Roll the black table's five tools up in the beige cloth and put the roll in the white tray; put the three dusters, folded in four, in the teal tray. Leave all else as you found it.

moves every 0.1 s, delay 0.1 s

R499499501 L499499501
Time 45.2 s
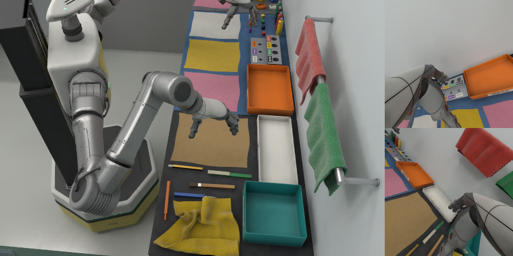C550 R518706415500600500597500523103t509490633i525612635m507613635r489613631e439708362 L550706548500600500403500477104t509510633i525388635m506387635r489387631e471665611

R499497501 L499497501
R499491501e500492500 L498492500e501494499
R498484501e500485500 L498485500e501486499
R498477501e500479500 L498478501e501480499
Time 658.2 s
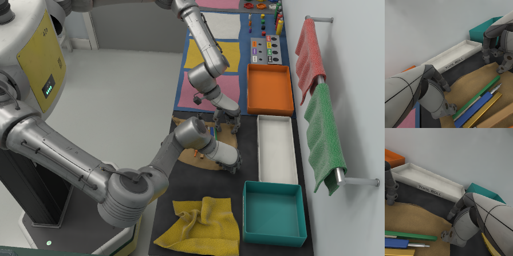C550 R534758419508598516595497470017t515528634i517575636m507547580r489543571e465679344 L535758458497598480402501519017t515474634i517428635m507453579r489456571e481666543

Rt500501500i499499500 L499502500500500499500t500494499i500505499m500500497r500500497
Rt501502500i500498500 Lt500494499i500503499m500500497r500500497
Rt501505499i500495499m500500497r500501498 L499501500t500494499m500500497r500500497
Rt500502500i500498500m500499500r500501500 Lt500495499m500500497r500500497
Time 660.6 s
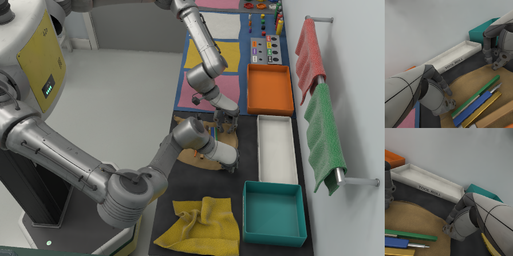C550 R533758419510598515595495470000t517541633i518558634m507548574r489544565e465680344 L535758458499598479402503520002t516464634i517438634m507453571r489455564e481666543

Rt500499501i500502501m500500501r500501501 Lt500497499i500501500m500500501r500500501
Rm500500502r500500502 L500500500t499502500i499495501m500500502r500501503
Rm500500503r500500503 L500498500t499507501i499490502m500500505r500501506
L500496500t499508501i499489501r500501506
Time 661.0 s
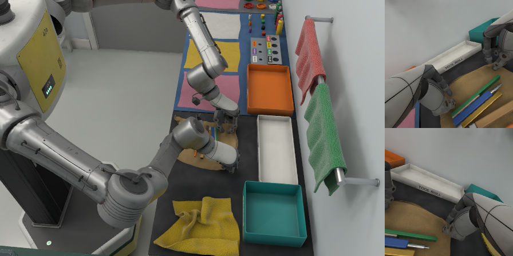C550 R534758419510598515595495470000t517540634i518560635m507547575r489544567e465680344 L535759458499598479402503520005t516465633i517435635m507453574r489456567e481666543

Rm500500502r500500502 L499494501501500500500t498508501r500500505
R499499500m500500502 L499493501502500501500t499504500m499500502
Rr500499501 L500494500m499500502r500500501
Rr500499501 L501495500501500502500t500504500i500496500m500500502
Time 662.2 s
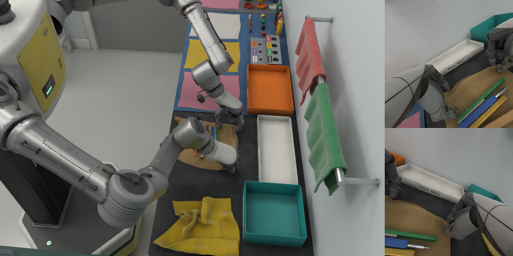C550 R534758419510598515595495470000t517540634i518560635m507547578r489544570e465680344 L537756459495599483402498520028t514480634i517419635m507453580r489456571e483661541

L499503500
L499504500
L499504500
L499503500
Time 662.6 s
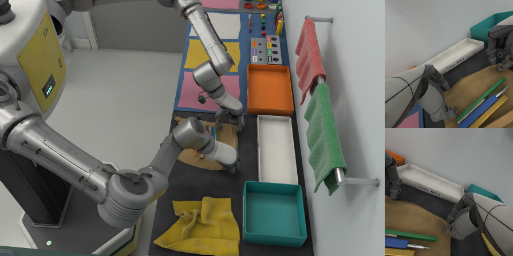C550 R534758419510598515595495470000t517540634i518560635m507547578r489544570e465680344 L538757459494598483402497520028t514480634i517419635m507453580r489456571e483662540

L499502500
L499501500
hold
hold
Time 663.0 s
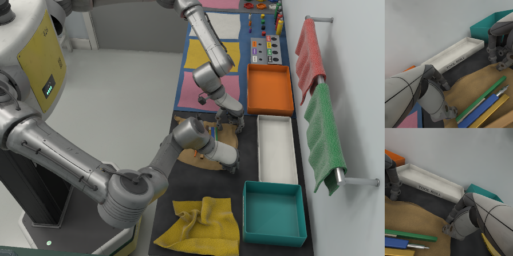C550 R534758419510598515595495470000t517540634i518560635m507547578r489544570e465680344 L538758459494598483402498520028t514480634i517419635m507453580r489456571e483663540

hold
L498499500t500498500i500501500
L497499500t500494499i500505499m500500499r500500499
L496499500t501489499i501509499m500500496r500500497
Lt501488498i501511498
L497500501t500491499i500509499m500500497r500500497
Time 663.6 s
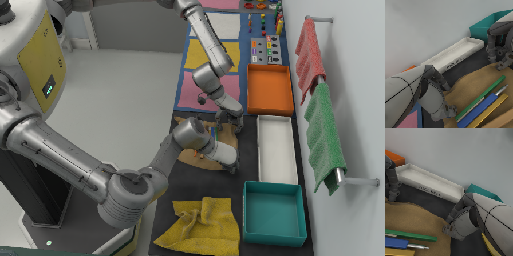C550 R534758419510598515595495470000t517540634i518560635m507547578r489544570e465680344 L537758459494598483402498520021t514475633i517423635m507453579r489456570e483663540

L497500501t499505501i499496501m500500504r500500502
L497499500t499506502i499495502m500500504
L497499500t499500500i500501500m500500502r500500502
L497499500t501491498i501508498m500500497r500500497
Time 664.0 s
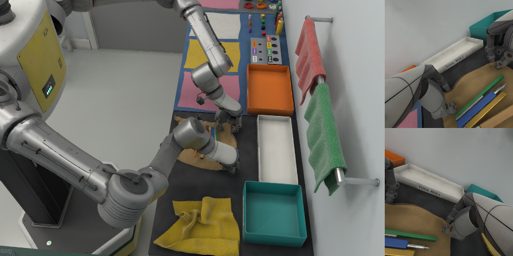C550 R534758419510598515595495470000t517540634i518560635m507547578r489544570e465680344 L536758459494598483402498520018t515473634i517425635m507453580r489456570e483663541

L497499500t501490498i501510498
L497499500t500493499m500500497r500500497
L497499501t499499500i499501500m500500497r500500497
L497499501t499505502i499494502m500500504r500500504
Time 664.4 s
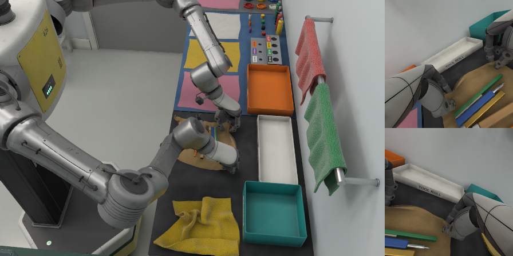C550 R534758419510598515595495470000t517540634i518560635m507547578r489544570e465680344 L535759459494598483402498520004t516464632i518434633m507453576r489456567e483663541

L497499500t499505502i499496502
L497499500t499499500i500502500m500500503r500500503
L497499500t500500501i500501500m500499502r500500502
Lt500498500i500501500
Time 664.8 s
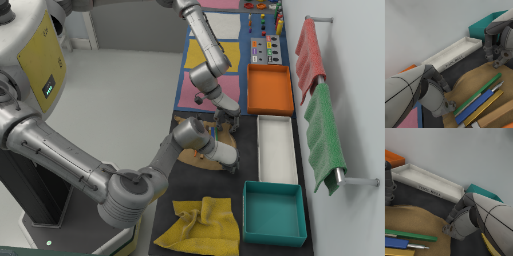C550 R534758419510598515595495470000t517540634i518560635m507547578r489544570e465680344 L535758459494598483402498520008t516467634i517432635m507453579r489456570e482663541

Lt500495499i500503499m500500499r500500499
Lt501489497i501509498m500500496r500500497
Lt501491498i501508498
Lt499506501i499496501m500500502r500500502
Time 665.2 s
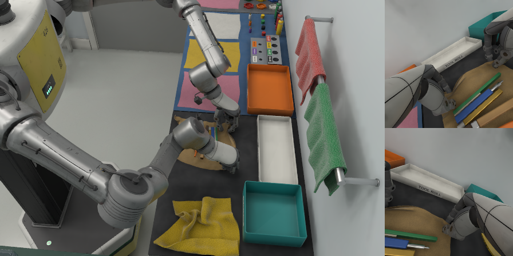C550 R534758419510598515595495470000t517540634i518560635m507547578r489544570e465680344 L534759459494598483402498520000t517460632i518437634m507453577r489456569e482663541

Lm500500502
Lm500500502
Lm500500501
Li500499501
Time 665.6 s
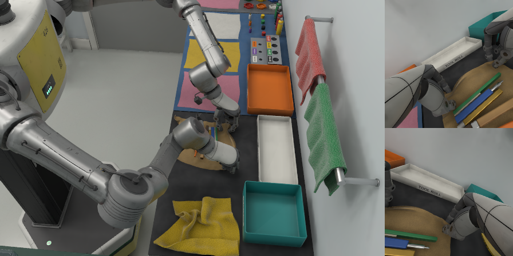C550 R534758419510598515595495470000t517540634i518560635m507547578r489544570e465680344 L534759459494598483402498520008t516467634i517432635m507453579r489456572e482663541

L498499500t500499501i500501501
Lt500496500i500502500r500500499
L497500501t501490498i501507498m500500497r500500497
L497500501t501490498i501508498
L497499500t501492498i501507498m500500496r500500497
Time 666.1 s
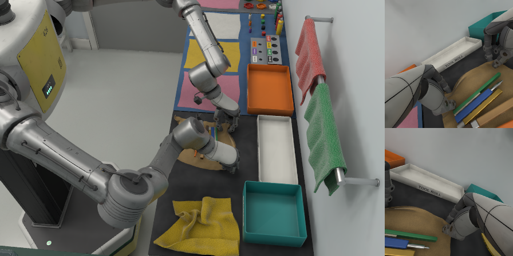C550 R534758419510598515595495470000t517540634i518560635m507547578r489544570e465680344 L534759459494598483402498520004t516464634i517434635m507453579r489456571e482663542

L497499500t500496499m500500497r500500497
L497499500t499498499m500500497r500500497
L497499501t499497499i500503499m500500497r500500497
L497499500t500497499m500500497r500500497
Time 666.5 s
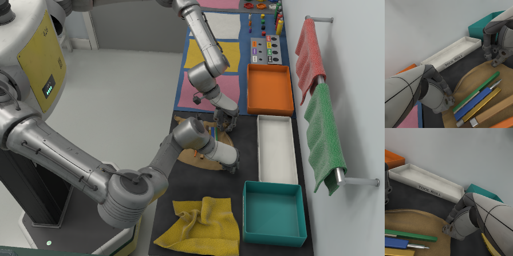C550 R534758419510598515595495470000t517540634i518560635m507547578r489544570e465680344 L533759459494598483402498520000t517457632i518440633m507453575r489456567e482663542

Lt500496499i501504499m500500497r500499497
Lt500496499m500500497r500499497
Lt500496499m500500497
Lt500495499i501505499m500499497r500499498
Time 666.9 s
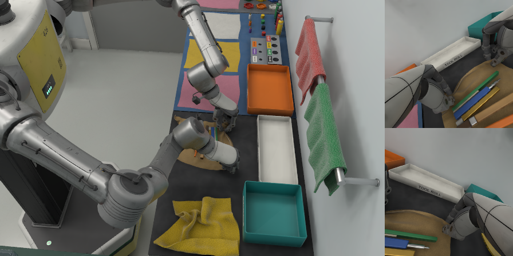C550 R534758419510598515595495470000t517540634i518560635m507547578r489544570e465680344 L533759459494598483402498520000t518456632i518440634m507453571r489455562e482663542

Lt500495498
Rt500504499i500496499 Lt500490496i501510496r500499499
Rt501509497i501490497m500500498r500500498 Lt501488496i502512495r500499499
Rt501515494i502485494m500500497r500500497 Lt501488496
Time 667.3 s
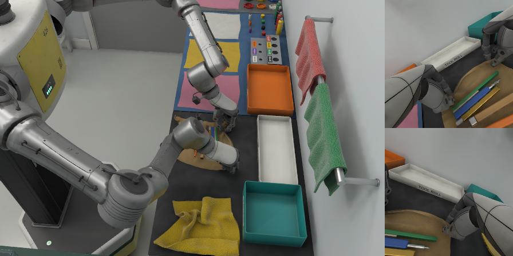C550 R534758419510598515595495470000t517541634i518560635m507547578r489544570e465680344 L533759459494598483402498520000t518456632i518440634m507452568r489454561e482663542

Rt501515494i502485494m500500497r500500497 Lt501488496
Rt501515494m500500497r500500497 Lt500488496
Rt501516494m500500497r500500497 Lt501488496
Rt501516494m500500497r500501497 Lt501488496
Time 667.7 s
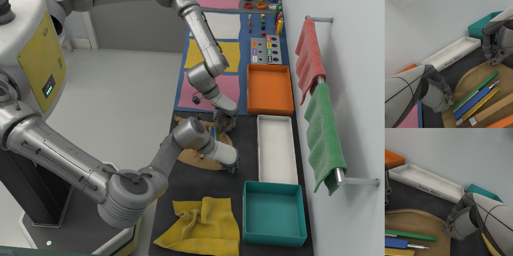C550 R534758419510598515595495470000t517542634i518557635m507548574r489544566e465680344 L533759459494598483402498520000t518456633i519440634m507452568r489454560e482663542

Rt502516494i503486494m500500497r500501497 Lt501488495
Rt502516494m500500497r500501497 Lt501488495i501513495
Rt502518493i503484493m500500497r500501497 Lt501486494i502515494
R499498500500499500500t501518493i502483493m500500497 Lt501486494
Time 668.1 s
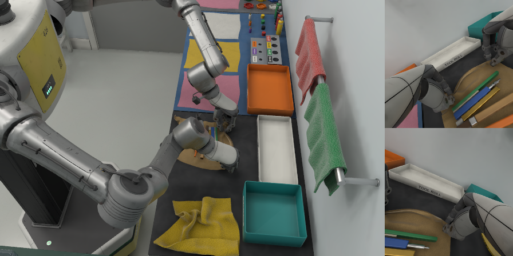C550 R534758419510598515595495470000t517542634i519557635m507548570r489545562e465680344 L533759459494598483402498520000t518456633i518440634m507452568r489454560e482663542

R498497500t502518493m500501497r500501499 L498497501500499499500t501486494
R497496500500498499500t502518493r500501499 L497495501500499498500t501486495
R496494500500497499500t502519493 L496494500500499498500t501486495
R496494500500497500500t502519493e501493498 L496494500500498497500t501486495
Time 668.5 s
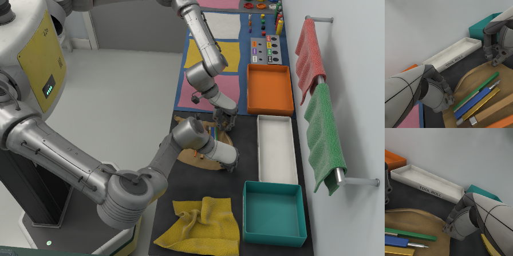C550 R533757419510598515596494473000t517541634i518557635m507549568r489546560e465679343 L532757460496599483402500518000t518455633i519440634m507452568r489454560e482663543

R496494500500497500500t502519493 L496494500499498497500t501485494i501516494
R496494500500497500500t502519493 L496494500499499498500t501485494
R495494500t502520493 L496494500500499498500t501485494
R494494500t502520493 L495495500t501484494
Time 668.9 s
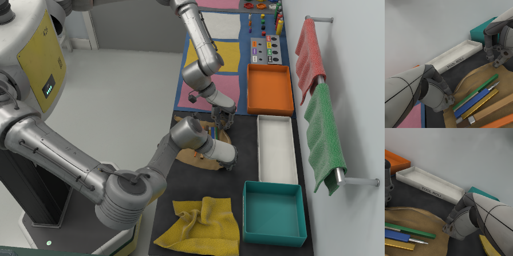C550 R531755419509598515597494477000t517542634i518557635m507549568r489546560e465677341 L531755460500598482401503516000t518456633i518440634m507452568r489454560e481663545

R493495501500499500500t502520492i503483492 L494496501t501484494i503516493
R492496501t502520492i503482492 L494496501t501484494
R492496500t502520492 L494496501t501484493
R492496500t502519493 L494496501t501484493
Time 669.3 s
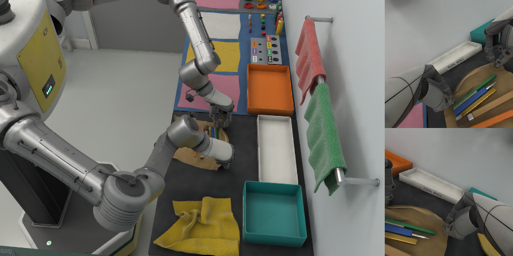C550 R528753419509598515597494478000t517544634i526555635m507549568r489546560e464676340 L529754460501598482401504516000t518456633i518440634m507452568r489454560e480662546

R492497500t502518493i495484493 L494496500t501484493
R492497500t501517493i493486493 L494496501t501484494
R492497500t502517493 L494497501t501484494
R491498501t501517493i495484492 L493498501t501484494
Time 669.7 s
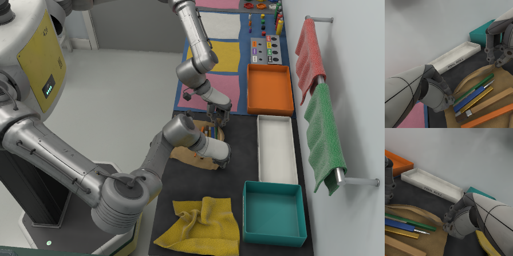C550 R526752419509598516597494478000t517543634i520557635m507549567r489546560e463676339 L527752460501598483401504516000t518456633i518440634m507452568r489454560e480662547

R491499501t502519493i502481492 L493499501t501484494
R491499501t502519493e500499499 L493499501t501484494
R491499500t502518493e500498499 L493499500t501484494
R491499500t502519492 L493499500t501484493
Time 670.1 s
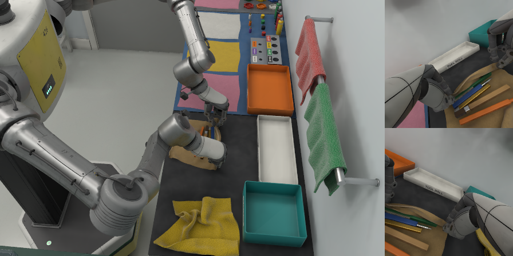C550 R522752420509598516597494478000t517543634i518558636m507549567r489546560e463676338 L525752461501598483401504516000t518456633i518440634m507452568r489454560e479662548

R491499500t502519492i504480491 L494498500t501484493
R492499500t502519492 L494499501t501484493
R494499500t502519492 L495499501t501484494
R496500501t502519492 Lt501484494
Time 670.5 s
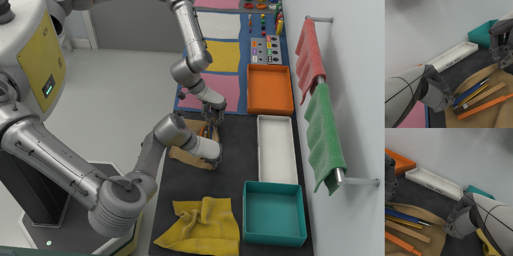C550 R519752420509598516597494478000t517543634i518558636m507549567r489546560e462676337 L523752461501598482401504516000t518456633i518440634m507452568r489454560e479662549

R497500501t502519492 L498499500t501484494
R498499500t502519492 Lt501484494
Rt502519492 Lt501484494
Rt502519493 Lt501484494
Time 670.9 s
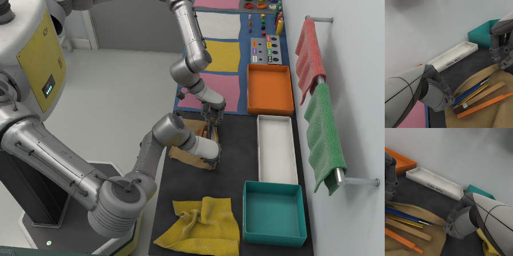C550 R519752420509598515597495478000t517543634i518558636m507549567r489546560e462677337 L522752461501598483401504516000t518456633i518440634m507452568r489454560e479662549

Rt502519493 Lt501484493
Rt502519493 Lt501484493
Rt502519492 Lt501484493
Rt502519492 Lt501484494
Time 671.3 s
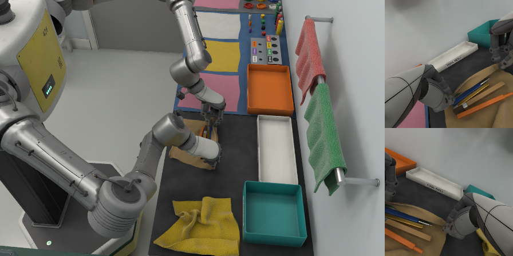C550 R519752420509598515597495478000t517543634i518558636m507549567r489546560e462677337 L522752461501598483401504516000t518456633i518440634m507452568r489454560e479662549

Rt502519492 Lt501484494
Rt502519492 Lt501484494
Rt502519492 Lt501484494
Rt502519492 Lt501484494
Rt502519492 Lt501484494
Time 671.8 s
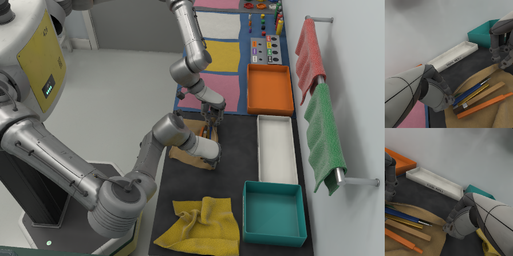C550 R519752420509598515597495478000t517543634i518558636m507549567r489546560e462677337 L522752461501598483401504516000t518456633i518440634m507452568r489454560e479662549

Rt502519492 Lt501484493
Rt502519493 Lt501484493
Rt502519493 Lt501484493
Rt502519492 Lt501484494
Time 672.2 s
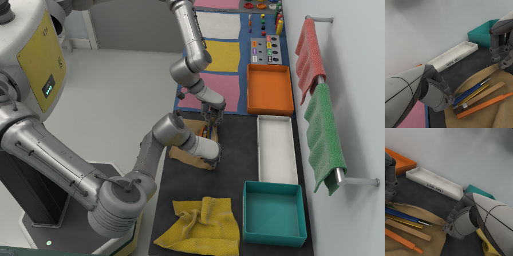C550 R519752420509598515597495478000t517543634i518558636m507549567r489546560e462677337 L522752461501598483401504516000t518456633i518440634m507452568r489454560e479662549

Rt502519492 Lt501484494
Rt502519492 Lt501484494
Rt502519492 Lt501484494
Rt502519492 Lt501484494
Rt502519492 Lt501484493
Rt502519492 Lt501484493
Rt502519493 Lt501484493
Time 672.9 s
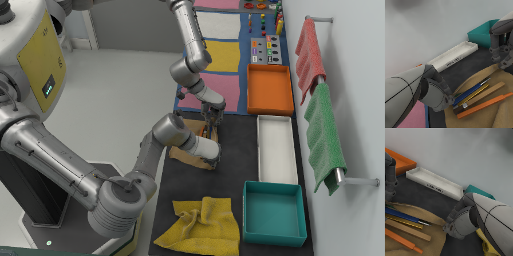C550 R519752420509598515597495478000t517543634i518558636m507549567r489546560e462677337 L522752461501598483401504516000t518456633i518440634m507452568r489454560e479662549

Rt502519493 Lt501484494
Rt502519492 Lt501484494
Rt502519492 Lt501484494
Rt502519492 Lt501484494
Rt502519492 Lt501484494
Rt502519492 Lt501484493
Rt502519492 Lt501484493
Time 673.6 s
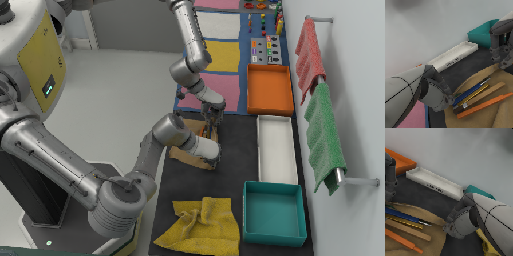C550 R519752420509598515597495478000t517543634i518558636m507549567r489546560e462677337 L522752461501598483401504516000t518456633i518440634m507452568r489454560e479662549

Rt502519492 Lt501484493
Rt502519492 Lt501484494
Rt502519492 Lt501484494
Rt502519493 Lt501484494
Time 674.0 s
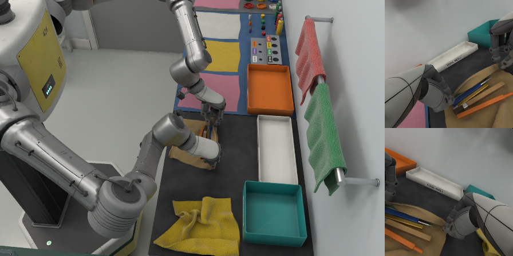C550 R519752420509598515597495478000t517543634i518558636m507549567r489546560e462677337 L522752461501598483401504516000t518456633i518440634m507452568r489454560e479662549

Rt502519493 Lt501484494
Rt502519492 Lt501484494
Rt502519492 Lt501484493
Rt502519492 Lt501484493
Rt502519492 Lt501484493
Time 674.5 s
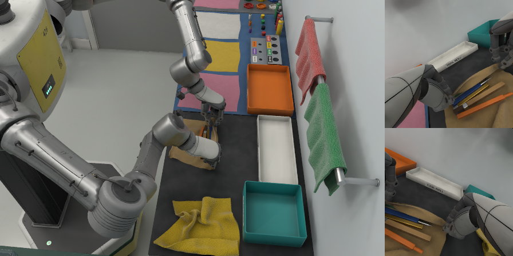C550 R519752420509598515597495478000t517543634i518558636m507549567r489546560e462677337 L522752461501598483401504516000t518456633i518440634m507452568r489454560e479662549

Rt502519492 Lt501484494
Rt502519492 Lt501484494
Rt502519492 Lt501484494
Rt502519492 Lt501484494
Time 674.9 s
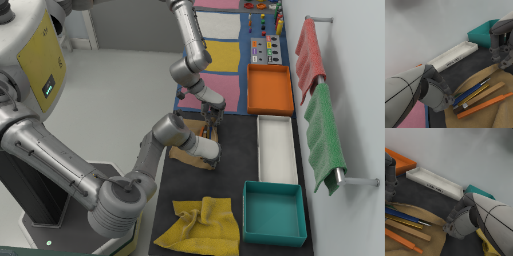C550 R519752420509598515597495478000t517543634i518558636m507549567r489546560e462677337 L522752461501598483401504516000t518456633i518440634m507452568r489454560e479662549

Rt502519492 Lt501484494
Rt502519492 Lt501484494
Rt502519493 Lt501484493
Rt502519493 Lt501484493
Rt502519492 Lt501484493
Rt502519492 Lt501484494
Rt502519492 Lt501484494
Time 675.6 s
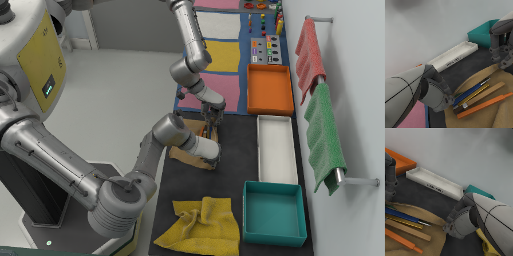C550 R519752420509598515597495478000t517543634i518558636m507549567r489546560e462677337 L522752461501598483401504516000t518456633i518440634m507452568r489454560e479662549

Rt502519492 Lt501484494
Rt502519492 L498499500t501484494
R498499500t502519492 Lt501484494
R496499500t502519492 L497499500t501484493
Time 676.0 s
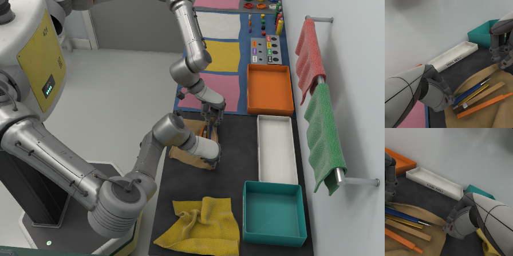C550 R519752420509598515597495478000t517543634i518558636m507549567r489546560e462677337 L522752461501598483401504516000t518456633i518440634m507452568r489454560e479662549

R495500500t502519492 L495499501t501484493
R494500501t502519492 L494499501t501484493
R493499501t502519492 L493499501t501484494
R492499501t502519492 L493499501t501484494
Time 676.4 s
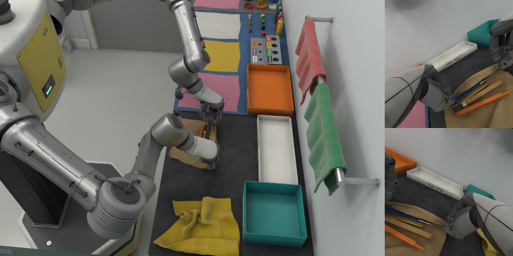C550 R517752420509598516597495478000t517543634i518558636m507549567r489546560e461677337 L520752461501598483401504516000t518456633i518440634m507452568r489454560e478662550

R492500500t502519493 L493499501t501484494
R492500500t502519493 L493499501t501484494
R492500500t502519492 L494500501t501484494
R492500501t502519492e501499500 L494500501t501484493
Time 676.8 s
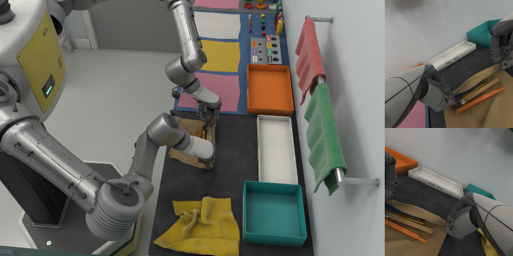C550 R514752420509598516597494478000t517543634i518558636m507549567r489546560e461678336 L518752462501598482401504516000t518456633i518440634m507452568r489454560e478662551

R492500501t502519492 L493500500t501484493
R493500501t502519492 L493500500t501484493
R493500501t502519492 L494500500t501484494
R492500501t502519492 L494500501t501484494
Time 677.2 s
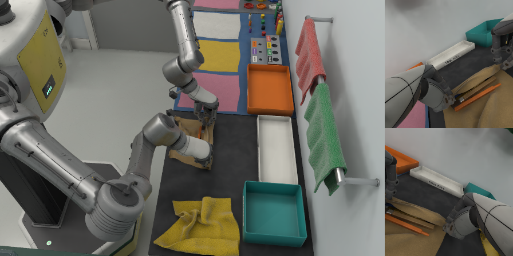C550 R511753421509598515597494477000t517543634i518558636m507549567r489546560e461678336 L516753462501598482401504516000t518456633i518440634m507452568r489454560e478663552

R492500501t502519492 L494500501t501484494
R493501500t502519492 L494500501t501484494
R494501500t502519492 L495500500t501484494
R495500500t502519492 L496500500t501484493
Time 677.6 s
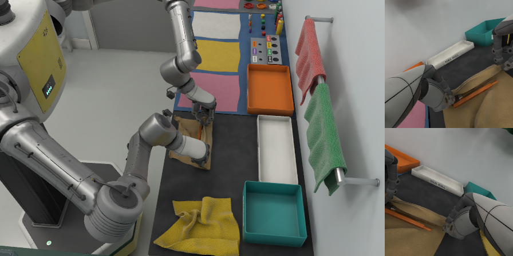C550 R508753421509598516597494478000t517543634i518558636m507549567r489546560e460680335 L514753462501598482401504516000t518456633i518440634m507452568r489454560e477664552

Rt502519492 L497499500t501484493
R498499500t502519492 Lt501484493
Rt502519493 Lt501484494
Rt502519493 Lt501484494
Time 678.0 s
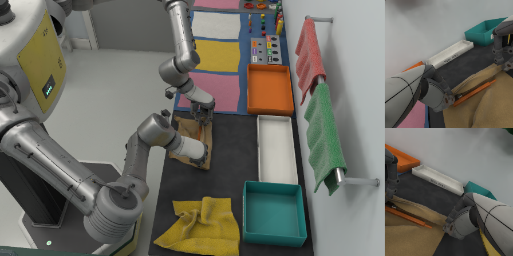C550 R507753421509598515597495478000t517543634i518558636m507549567r489546560e460680335 L513753462501598483401504516000t518456633i518440634m507452568r489454560e477664553

Rt502519492 Lt501484494
Rt502519492 Lt501484494
Rt502519492 L498500500t501484494
R498500501t502519492 Lt501484493
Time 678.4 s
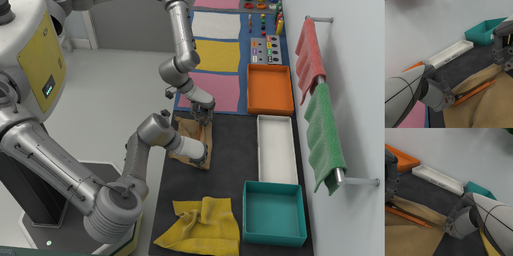C550 R507753421509598515597495478000t517543634i518558636m507549567r489546560e460680335 L513753462501598483401504516000t518456633i518440634m507452568r489454560e477664553

R497500501t502519492 L497500500t501484493
R496501500t502519492 L496500501t501484493
R495501500t502519492 L495500501t501484494
R495501500t502519492 L494500500t501484494
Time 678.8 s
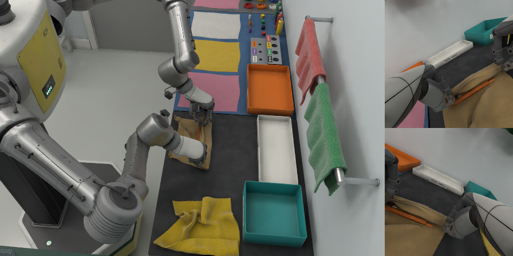C550 R506754421509598516597495478000t517543634i518558636m507549567r489546560e459681335 L512753463501598483401504516000t518456633i518440634m507452568r489454560e477664553

R496500500t502519492 Lt501484494
R498500500t502519492 L497499501t501484494
R499500500t502519492 L498499501t501484494
Rt502519492 Lt501484493
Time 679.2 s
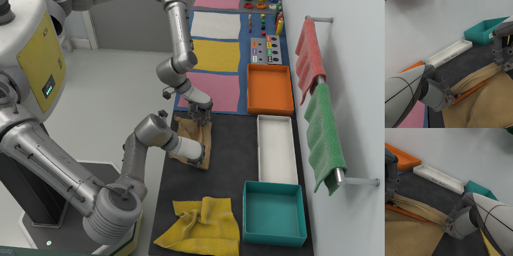C550 R505754421509598516597495478000t517543634i518558636m507549567r489546560e459681335 L511753463501598483401504516000t518456633i518440634m507452568r489454560e476664553

Rt502519492 Lt501484493
Rt502519493 Lt501484493
Rt502519493 Lt501484494
Rt502519492 Lt501484494
